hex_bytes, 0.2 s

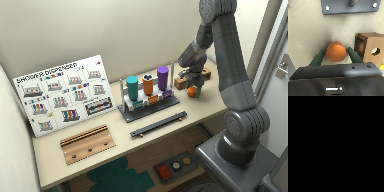R 249 881 1006, 0 100 0, -48 0 88, 76. Base. Camera 907, -2 67 74, 100 3 0

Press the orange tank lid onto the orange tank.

7FE80A80B800800800ACC800800800
